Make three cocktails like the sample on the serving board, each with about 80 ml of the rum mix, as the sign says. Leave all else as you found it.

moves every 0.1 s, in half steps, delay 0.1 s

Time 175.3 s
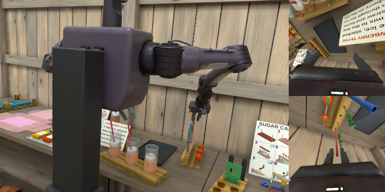C511 R580592567497587550400500494021e586497464 L485596564557582493453539579110e376521545

R496534518
R498524513
R500510504
hold
hold
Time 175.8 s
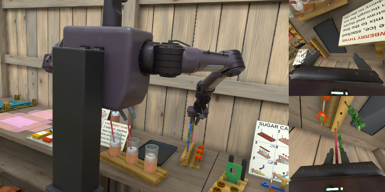C511 R580599571497587550400500494021e583501470 L485596564557582493453539579110e376521545

R498498496502502499487
hold
R501498497500500500500
R501498497
hold
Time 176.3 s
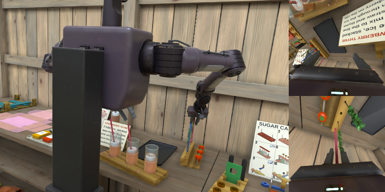C511 R580599571497586550400500494019e584501469 L484596564557582493453539579110e376521545

hold
hold
hold
R499484498
R499468498
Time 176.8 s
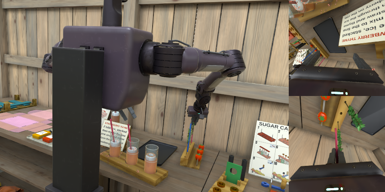C511 R580599571497587550400500494007e584501469 L485596564557582493453539579110e376521545

R501448497
R496434497e500466496
R488432499500494500500
R472442499500488500500
R448456501500478500500
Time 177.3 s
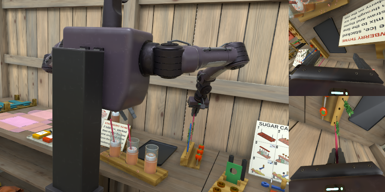C511 R578583571496586550400500491007e585494466 L484596564557582493453539579110e376521544

R431470499498468501500
R425474491498464501500
R429474482500464500500e495480503
R436474473501464502500e496478497
R442476465501464502500
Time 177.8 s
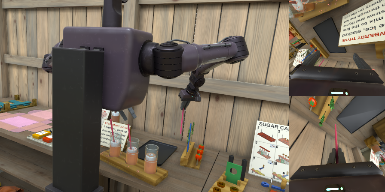C511 R559575569480587546408500461007e584488466 L484596564557582493453539579110e376521545

R448476458500464500500
R450476454500464500500
R453478446498462501500
R457478441498462501500
R459478441500464500500e502480483
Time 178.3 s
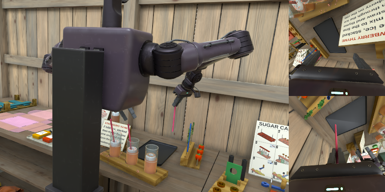C511 R545569557465587536427499432007e585484461 L484596564557582493453539579110e376521545

R460478440500464500500e501478481
R461480437500464500500e500484484
R465482435498464501500e500484484
R465482435498464501500e500482484
R465484435500464500500e499482485
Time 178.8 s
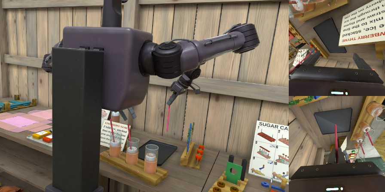C511 R535563540455587522455499411007e586478455 L484596564557582493453539579110e376521545

R468484433500464500500
R468486433500464500500
R469488435500462500500
R473488433499462498500
R473490433499464498500e501496493
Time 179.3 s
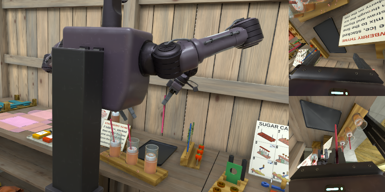C511 R526560522451587505489500401007e586474449 L484596564557582493453539579110e376521545

R474492432500464500500e502504495
R475492434500464500500e500496496
R477494433499464498500e494488501
R477496433499464498500e494486501
R478498434500464500500e494486501
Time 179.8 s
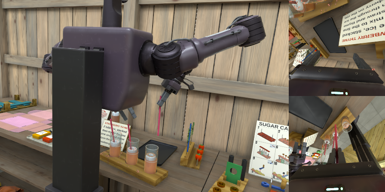C511 R519558504453588488524499403007e586473446 L485596564557582493453539579110e376521545

R480502438502464499500e491486505
R480506438501464497500e491486512
R483508443499466498500e491488516
R486510453500468500500e490490519
R489510467500476500500e492492518
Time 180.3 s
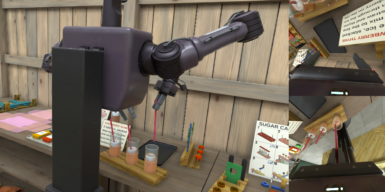C511 R514559488461588474555500416007e584469447 L484596564557582493453539579110e376521545

R493506479500486500500
R496502488
hold
R501500497500500500500
hold
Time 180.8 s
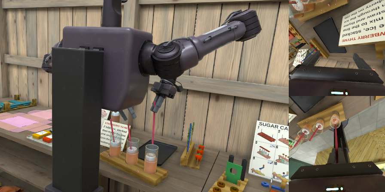C511 R512561485463588470562500422007e583468449 L484596564557582493453539579110e376521545

hold
R499514498
R501532497
R502548499e510536527
R502558499e512546530
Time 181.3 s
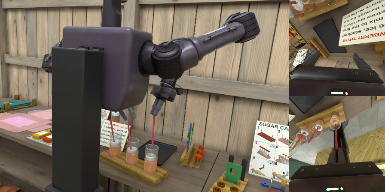C511 R513566485463588470562499422007e583469451 L484596564557582493453539579110e376521545

R501560497
R500558496504500498500e508538523
R497560495505500497500e506546524
R494562494504500495500e501542531
R494560494506500494500e499536528
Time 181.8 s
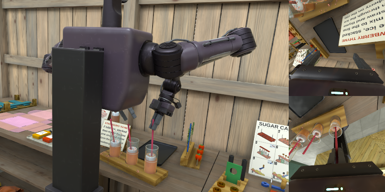C511 R512583484465589472562500422007e585482459 L484596564557582493453539579110e376521545

R497554495504500495500e502540520
R498540496503500496500e501536515
R498526496503502496514e502528508
R500514496
hold
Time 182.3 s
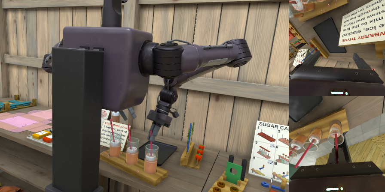C511 R511595484468591474562500422007e585491464 L484596564557582493453539579110e376521545

hold
R499498498
hold
hold
hold
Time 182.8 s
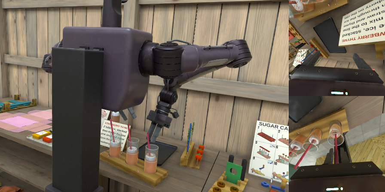C511 R512595484468591474562500421021e585492464 L484596564557582493453539579110e376521545

hold
R504486500
R511470508500500500504
R526452518
R541442530500502500500
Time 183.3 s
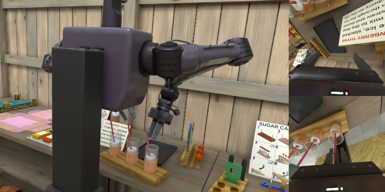C511 R513590485468591474562500421021e586490462 L484596564557582493453539579110e376521545

R559456546501508502500
R574478560501516502500e505484477
R584490566501520502500e503490485
R585492565501524502500e501496490
R584490563501528502500
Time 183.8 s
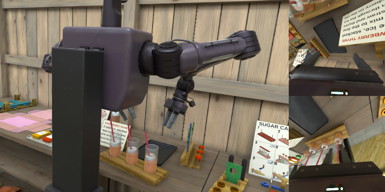C511 R532582501464591480551501414025e588484454 L484596564557582493453539579110e376521545

R584490563503532501500
R583492562501534502500
R584494563501536502500e501520511
R584496563499536503500e501524518
R583500564500534504500e494518531
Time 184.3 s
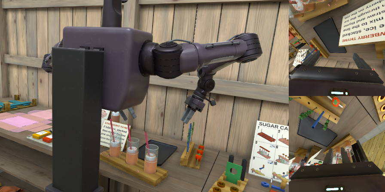C511 R556580519457590493521503402025e589487453 L484596564557582493453539579110e376521545

R580506568500534504500
R572514570498536505500
R550532571498534505500
R529546566498530505500
R510542547499522503500
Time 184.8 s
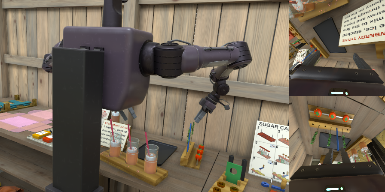C511 R575585539451587506489501401025e586493464 L485596564557582493453539579110e376521545

R496530527501512502500
R494514510
hold
hold
hold
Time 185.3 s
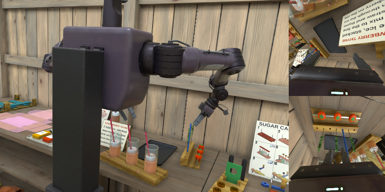C511 R575591545451586510481500402025e583500470 L484596564557582493453539579110e376521544

hold
R493510499
R487520500497502499500
R479532500
R476538502
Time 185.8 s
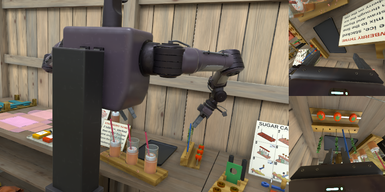C511 R574594545451587509480499402025e583501471 L485596564557582493453539579110e376521545

R478534501
R484526500
hold
R496502497
hold
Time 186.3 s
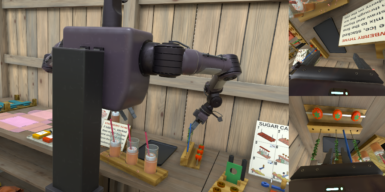C511 R569601546451587509480499402025e582506472 L485596564557582493453539579110e376521545

R498498496500500500485
hold
hold
hold
hold
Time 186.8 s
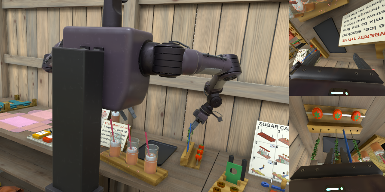C511 R569601546451587509480499402014e582506472 L485596564557582493453539579110e376521545

hold
hold
hold
hold
hold
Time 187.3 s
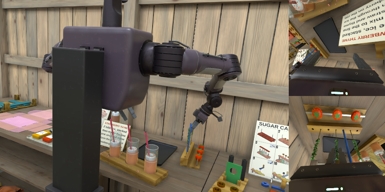C511 R569601546451587509480499402011e582506472 L485596564557582493453539579110e376521545

hold
hold
R501486497
R501470497
R498450496
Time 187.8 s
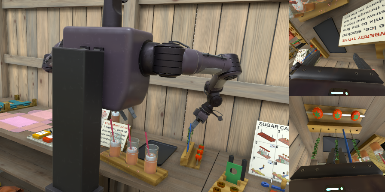C511 R570599546451587509480499402011e582505472 L485596564557582493453539579110e376521545

R497436495
R488432495
R473440492e505468488
R442454490500500500500e511478483
R415466487e510492481
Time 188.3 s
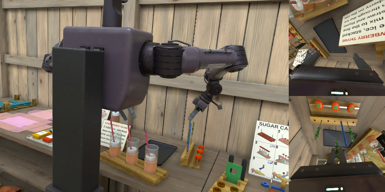C511 R565583545451587510480500402011e585497467 L485596564557582493453539579110e376521545

R402472483e508498485
R400472484e506498490
R402472483
R403472480
R403472477
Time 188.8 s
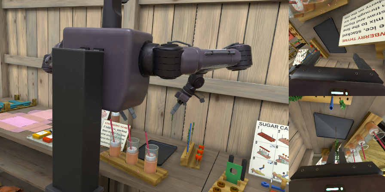C511 R538576541452587510480500402011e587495462 L484596564557582493453539579110e376521545

R403472475
R403472473
R404472470500500500500e489492522
R405474467
R406474469
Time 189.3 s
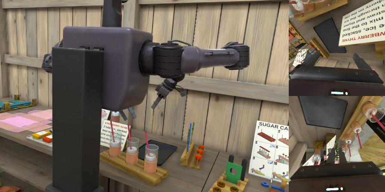C511 R512568534452587510480500402011e586495464 L484595564557582493453539579110e376521545

R404476470
R404476470502500499500
R404482470
R404490470e462496552
R410498472e458498552
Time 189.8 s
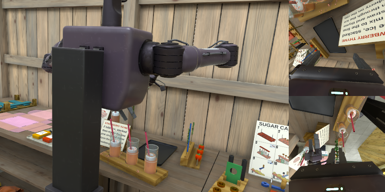C511 R485563527453587510479500402011e579494475 L484596564557582493453539579110e376521545

R418502474e452500551
R441504480
R466504487
R486502492
hold
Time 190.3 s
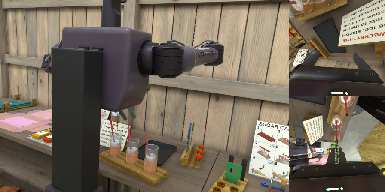C511 R468564522453587510480500402011e569494487 L484596564557582493453539579110e376521545

hold
R501498497
hold
hold
hold
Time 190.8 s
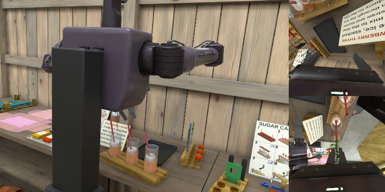C511 R468564522452587510480500402011e569494487 L484596564557582493453539579110e376521545

hold
hold
hold
hold
hold
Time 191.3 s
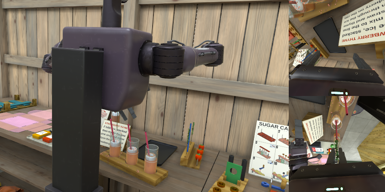C511 R468564522452587510480500402011e569494487 L484596564557582493453539579110e376521545

R503498496
hold
hold
hold
R500514496
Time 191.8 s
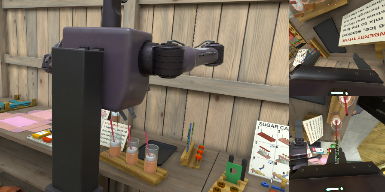C511 R468564522452587510480500402011e569494487 L484596564557582493453539579110e376521545

R500532496
R501548497499498498500
R503558496
R502560495
R500558496499500498500
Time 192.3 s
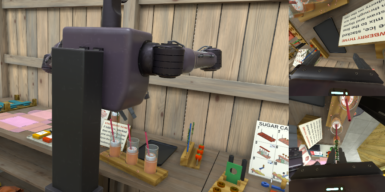C511 R468575522453588509481500402011e569499488 L484596564557582493453539579110e376521545

R499560498e486522512
R499562498501500497500e485526510
R499560498500500496500e485530510
R499554498
R499540498499500498500
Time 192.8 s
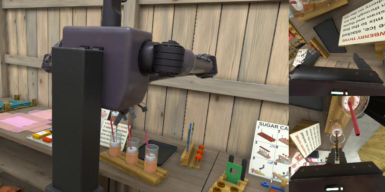C511 R467593522455589508481499402011e565507490 L484596564557582493453539579110e376521545

R501524497499500498515
R500512496
hold
hold
hold
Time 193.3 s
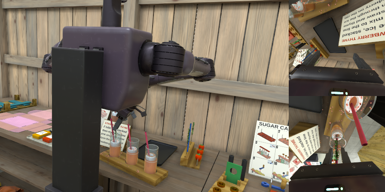C511 R467598522456590508481499402026e564511491 L484596564557582493453539579110e376521545

hold
hold
hold
R507486496
R518470495502502499500
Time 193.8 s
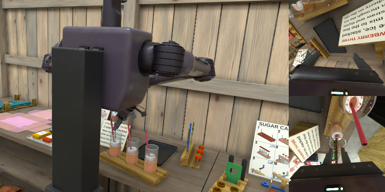C511 R467597522456590507481499402026e564511491 L484596564557582493453539579110e376521545

R536452494499504498500
R553444494498506496500
R581462499496514493500e545460462
R602490504492524489500e542468457
R610500506491526487500
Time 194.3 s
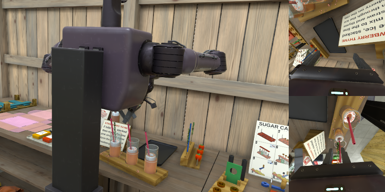C511 R483587522461592509472498404026e572503484 L484596564557582493453539579110e376521545

R613500507491526487500
R613500507490528485500
R611502508491526484500
R612502505492526486500e519480464
R612500505492528486500e519482464
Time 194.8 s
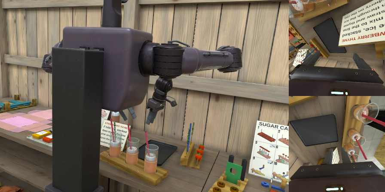C511 R514587525476597509448495415026e582498471 L484596564557582493453539579110e376521545

R613500507492528486500e511488474
R612502505490526485500
R612500505490526485500
R610502506492526486500
R605506505492526486500
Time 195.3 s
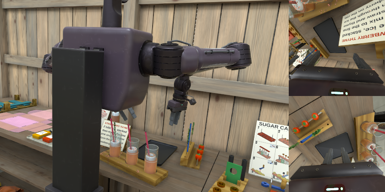C511 R545588527491599505427497432026e586494463 L484596564557582493453539579110e376521545

R595506503492524486500
R572506502494516489500e497492506
R543504499497510495500
R518500499
R504500498499502498500
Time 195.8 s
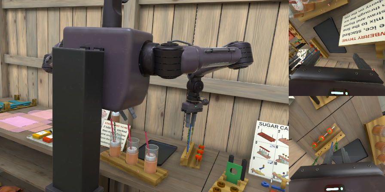C511 R565589528499600501417500445026e587493462 L485596564557582493453539579110e376521545

hold
R499498498
hold
hold
hold
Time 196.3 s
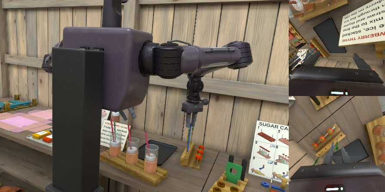C511 R565589528500600500416500445026e586493462 L484596564557582493453539579110e376521545

hold
hold
R497498499
hold
hold
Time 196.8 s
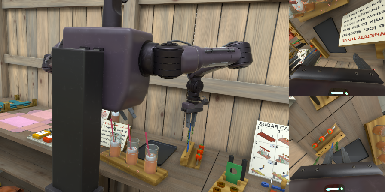C511 R565589528500600500416500445026e586493462 L485596564557582493453539579110e376521545

R500500496
R500502496
R499512498
R498524501
R498538501500498500500
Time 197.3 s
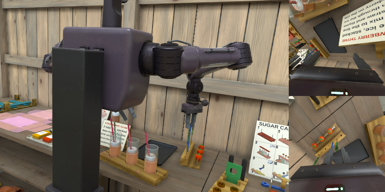C511 R565591528500600500416500445026e586494463 L485596564557582493453539579110e376521545

R497546499
R499542498
R501530497
R501514497
hold
